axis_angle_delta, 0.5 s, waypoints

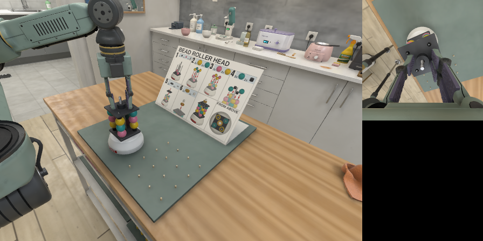R 550 80 184, 0 0 -100, 85 -53 0, 36. Base. Camera 241 -349 470, 69 44 -57, 57 -82 6

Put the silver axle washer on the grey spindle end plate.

position: 0.0 0.0 1.9; gripper: 3.6
base: 0.0 0.0 0.0
